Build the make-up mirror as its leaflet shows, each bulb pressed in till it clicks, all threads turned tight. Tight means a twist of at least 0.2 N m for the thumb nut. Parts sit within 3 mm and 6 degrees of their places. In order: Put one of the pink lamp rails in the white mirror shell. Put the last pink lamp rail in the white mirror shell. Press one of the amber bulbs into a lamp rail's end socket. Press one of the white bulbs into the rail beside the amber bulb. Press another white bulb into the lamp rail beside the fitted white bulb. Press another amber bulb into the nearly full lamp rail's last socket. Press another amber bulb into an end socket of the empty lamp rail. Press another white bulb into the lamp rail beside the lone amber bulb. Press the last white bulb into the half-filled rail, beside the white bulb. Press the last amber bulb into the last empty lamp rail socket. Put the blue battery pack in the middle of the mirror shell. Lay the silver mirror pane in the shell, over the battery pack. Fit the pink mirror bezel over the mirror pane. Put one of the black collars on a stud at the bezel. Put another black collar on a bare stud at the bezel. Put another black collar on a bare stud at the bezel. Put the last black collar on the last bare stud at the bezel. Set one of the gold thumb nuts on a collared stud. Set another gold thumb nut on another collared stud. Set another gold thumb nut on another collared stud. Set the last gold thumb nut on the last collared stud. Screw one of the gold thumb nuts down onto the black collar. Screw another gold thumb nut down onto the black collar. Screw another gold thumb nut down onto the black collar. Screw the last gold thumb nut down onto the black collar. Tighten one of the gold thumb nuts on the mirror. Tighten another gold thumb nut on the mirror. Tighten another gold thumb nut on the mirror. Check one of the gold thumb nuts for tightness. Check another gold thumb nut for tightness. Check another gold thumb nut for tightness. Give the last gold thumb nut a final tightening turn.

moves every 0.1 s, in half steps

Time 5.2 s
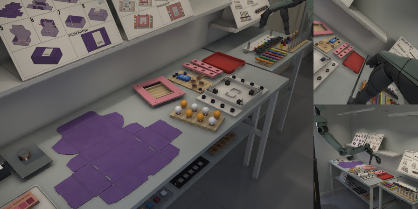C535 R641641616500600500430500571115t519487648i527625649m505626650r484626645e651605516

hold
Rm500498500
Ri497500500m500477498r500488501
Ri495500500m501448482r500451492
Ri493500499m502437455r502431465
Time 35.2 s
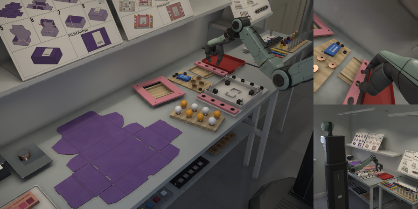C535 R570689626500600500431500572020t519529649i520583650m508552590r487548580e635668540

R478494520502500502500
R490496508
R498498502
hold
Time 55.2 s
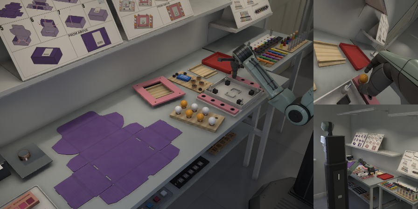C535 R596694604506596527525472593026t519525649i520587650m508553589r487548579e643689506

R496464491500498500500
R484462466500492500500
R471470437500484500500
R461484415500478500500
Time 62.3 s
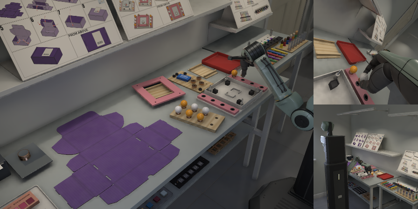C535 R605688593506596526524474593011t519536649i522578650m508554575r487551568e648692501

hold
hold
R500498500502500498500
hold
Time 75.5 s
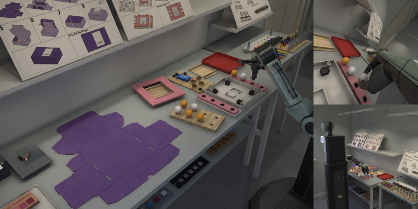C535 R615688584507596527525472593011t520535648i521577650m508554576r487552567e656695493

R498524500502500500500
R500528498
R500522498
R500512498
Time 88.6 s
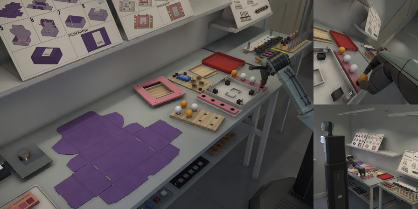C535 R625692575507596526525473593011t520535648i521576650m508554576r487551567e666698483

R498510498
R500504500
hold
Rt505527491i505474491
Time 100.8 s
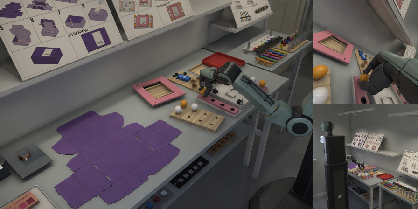C535 R550694557493596527475472593012t520534648i521576650m508554576r487551567e636690490

R500510500
R500510500
R500514500
R500518500
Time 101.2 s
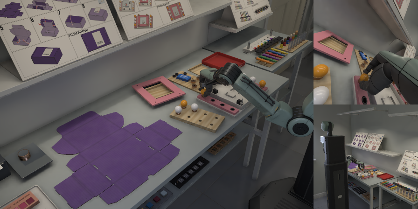C535 R550695557492596527475472593011t519535648i521576650m508554576r487551567e636691490

R502522500
R502526502
R500526502
Rt503524492
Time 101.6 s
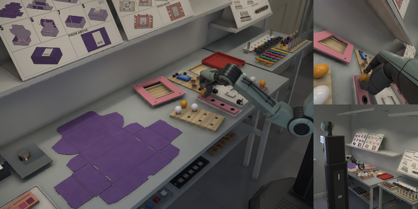C535 R550695557492596528475471593011t519535648i521577650m508554576r487551567e637691490

R498502502498500498500
hold
hold
hold
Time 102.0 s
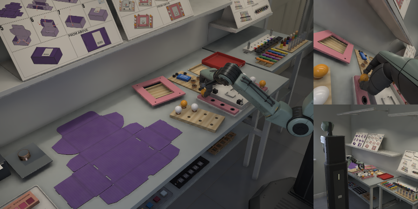C535 R550695557493596527475472593012t519534648i521576649m508554576r487551567e636691490

hold
hold
R500500500500500500500
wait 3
R498502502t502517495i503484495
R500504502t500504499i500496499
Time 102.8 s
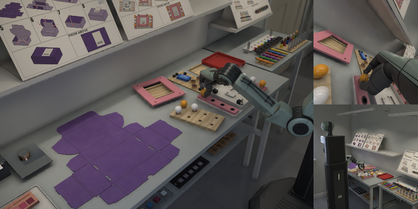C535 R550695557493596528475471593012t519533648i521576649m508554576r487551567e636691490

R500504500498500500500t500499500i500501500
hold
hold
Rt500499500i500501500
Rt500497500i499503500
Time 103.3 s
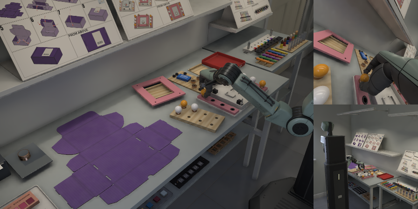C535 R550695557493596527475472593015t519532648i521578650m508554576r487551567e636691490

Rt501493500i499508500m500499505r500498504
Rm500499507r500497507
Rt500497501m500500507r500497508
Rm499500507r500499507
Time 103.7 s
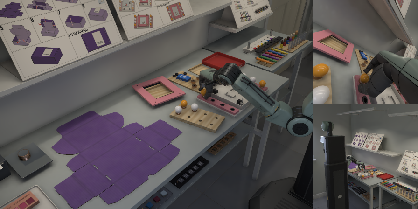C535 R550695557493596527475472593025t520525648i520586650m508553582r487548574e636691490

Rm499500507r500500505
Rm500499504
Rm500500503
R500496500r500500501
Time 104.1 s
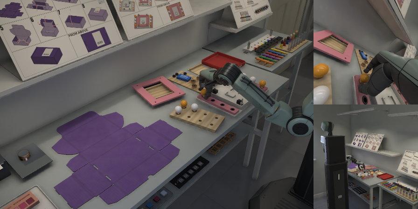C535 R550695557493596527475472593025t519525649i520587650m508552588r487548579e636691490

R502482500
R497468493
R487460475
R473464452
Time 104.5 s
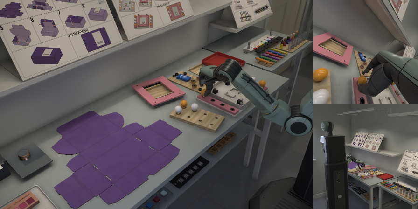C535 R549689555493596527475472593025t519525649i520587650m508552589r487548580e633689490

R463480430
R457496416
R457500418
R463500428
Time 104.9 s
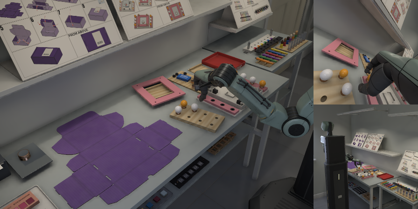C535 R540687538493596527476472593025t519525649i520587650m508552589r487548580e627687484

R472500446
R482500466
R491500484
hold
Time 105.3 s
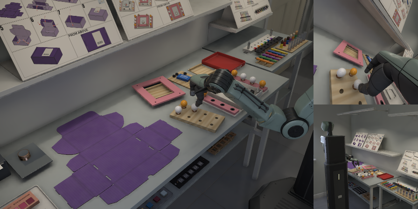C535 R536687529493596527476472593025t519525649i520587650m508552589r487548580e624686481

hold
hold
hold
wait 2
R502512500
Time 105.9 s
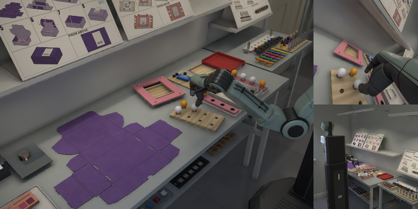C535 R536687529493596527475472593025t519525649i520587650m508552589r487548580e624686481

R502524502
R500534502
R500538500
R502532500
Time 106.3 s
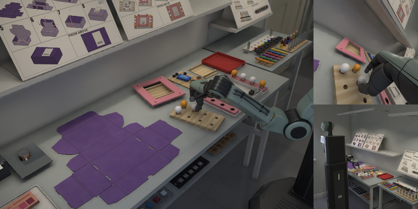C535 R536695529493596527475472593025t519525649i520587650m508552589r487548580e627687481

R500522500
R500512500
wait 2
Rt500503500i500499500
Rt500506500i500496500
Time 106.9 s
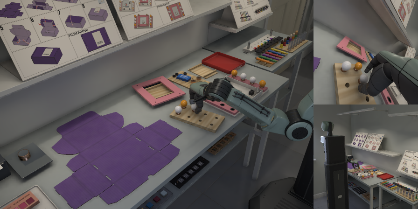C535 R536697530493596527475472593024t519526649i520587650m508552589r487548580e628688481

Rt500506500
Rt500505500i500496500
Rt500505500i500496500
Rt500505500i500496500
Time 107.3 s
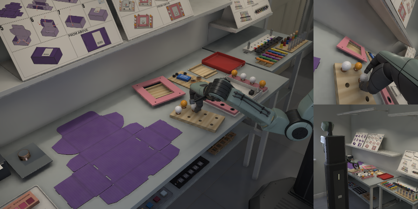C535 R536697530493596527475472593015t519533649i520582650m508552589r487548580e629688481

Rt500505500i500495500
Rt500501500i500499500
Rt501510497i502490498m500500498r500501499
Rt502521493i503480494m500500496r500500496
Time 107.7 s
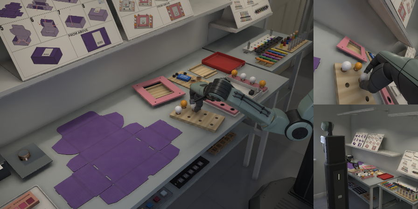C535 R536697530493596527475472593011t520536649i521580650m508552588r487549579e628688481

R500498500t503527490i505473491
R500488500i504474491m500500496r500500496
R502474502t502526490i504472490m500500496r500500497
R515462509t502526491m500500496r500500497
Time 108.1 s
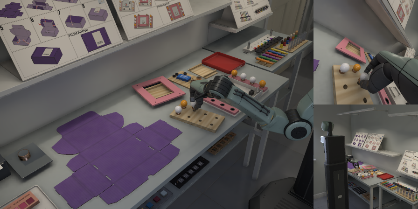C535 R536693530493596527475472593009t520538648i521580650m508552583r487548574e628688481

R529456520m500500496r500501497
R552470538
R573490555t503526491m500500496r500501497
R578500558
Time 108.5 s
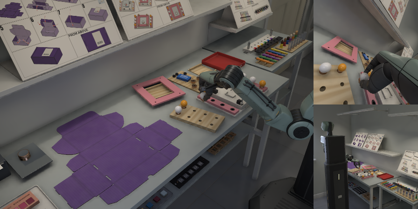C535 R549688539493596527475472593009t519537648i521579650m508552578r487550570e633690484

R571500552500500500500m500501497r500501497
R556500539
R537500528
R518500514m500501499r500501499
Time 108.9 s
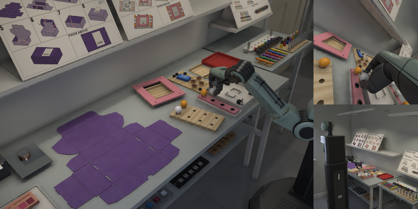C535 R559688547492596526475473593010t520537648i520579650m508553576r487551568e641693486

hold
hold
hold
R502500500
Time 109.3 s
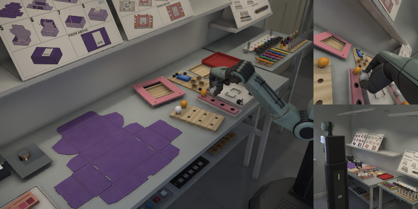C535 R559688547493596527475472593010t520537648i520579650m508554575r487551567e641693486

hold
R500500500
hold
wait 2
R500512498
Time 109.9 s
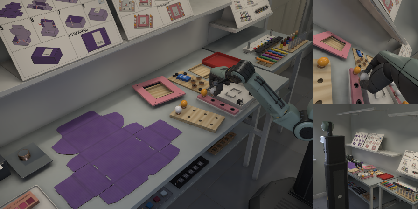C535 R559688547493596527475472593010t520537648i520579650m508554575r487551567e642693486

R501526494502500502500
R501528494
R500522498
R500514500
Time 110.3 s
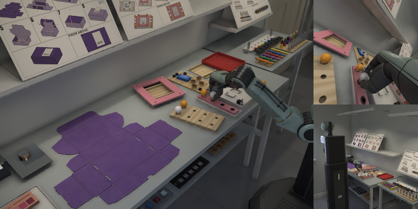C535 R560693547491596527476471593010t520538648i520580650m508554575r487551567e645694485

hold
hold
R500500500
R500494500
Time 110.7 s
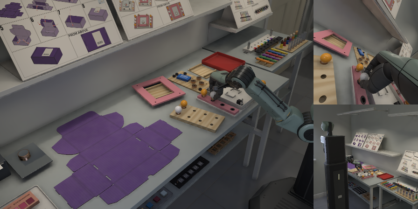C535 R560693547492596527475472593010t520537648i520579650m508554575r487551567e645694485

R500494500
hold
hold
R500498500
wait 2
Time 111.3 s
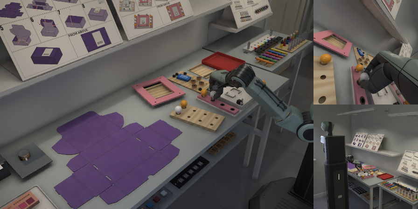C535 R560692547492596527475472593010t520537648i520579650m508554575r487551567e645694485

R498508500502500500500
R496516497504500503500
R498512498
hold
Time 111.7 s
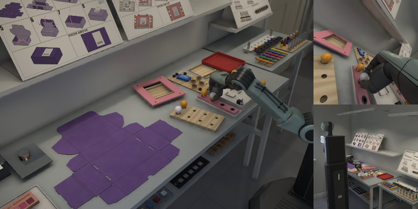C535 R559694547491595529476470592010t519537648i520579650m508554575r487551567e646694485

hold
hold
R498502498
R498508498
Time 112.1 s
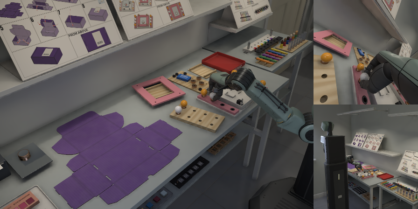C535 R559694547491595529476470592010t519538648i520580650m508554575r487551567e647694485

R500512498
R500512500
R498514500t505526491
R498518500
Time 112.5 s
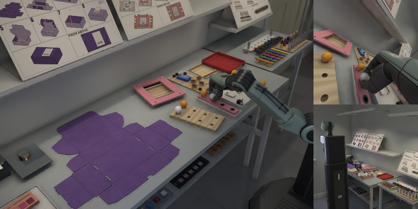C535 R559695547490595529476469592010t519538648i520580650m508554575r487551567e647695484

R498522500
R498524500
R498526500t504526491i505473491
hold
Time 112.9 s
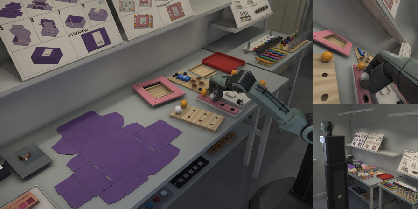C535 R559695546490595530476468592010t519538648i521580650m508554575r487551567e648695484

R496502501498500498500
hold
R496504501
hold
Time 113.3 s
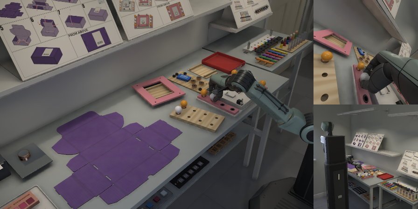C535 R559695546491595530476469592010t519538648i522580650m508554575r487551567e648695484

hold
hold
R498500500500500500500
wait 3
R500500500
hold
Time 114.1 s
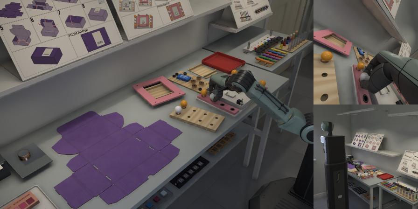C535 R560695547491595530476469592010t519538648i522579650m508554575r487551567e648695484

hold
hold
Rt502521494i502480494
R498502500t501507498i501493498
R496504499498498500500t500499500i500501500
